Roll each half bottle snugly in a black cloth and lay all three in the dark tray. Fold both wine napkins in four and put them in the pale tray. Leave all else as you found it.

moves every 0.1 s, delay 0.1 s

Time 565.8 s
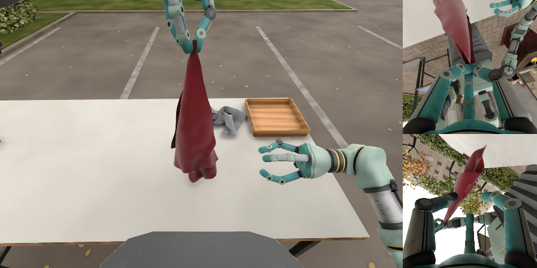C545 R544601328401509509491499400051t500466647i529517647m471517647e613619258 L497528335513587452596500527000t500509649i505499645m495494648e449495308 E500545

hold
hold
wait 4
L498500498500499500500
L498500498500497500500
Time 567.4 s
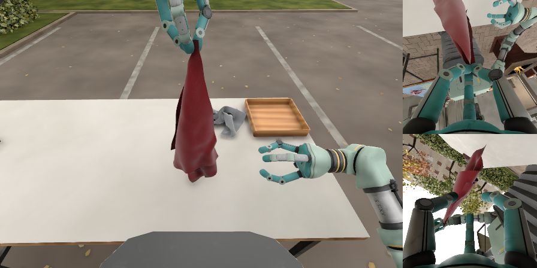C545 R544601328401509508491499400051t500466647i529517647m471517647e613619258 L497529336525587457587500550000t500509648i504499645m495494648e438498309 E500545

L498499500500482500500
L498499500500482500500
L498499500500482500500e484501497
L498499500500482499500
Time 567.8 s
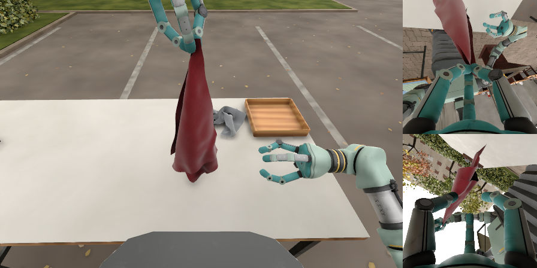C545 R544601328401509509491499400051t500466647i529517647m471517647e613619257 L497529337534587463573500568000t500509648i504498645m495494648e430499308 E500545

L499499500500483499500
L498498500500483500500
L498498500500483500500
L498499500500482500500
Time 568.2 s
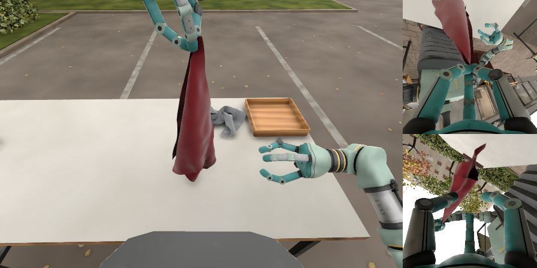C545 R544600328401509509491499400051t500466647i529517647m471517647e613619258 L497528338541586471557500582000t500508648i504498645m495494648e424498306 E500545

L498499500500482500500
L498499500500482500500
L498499500500483500500
L499499500500483500500
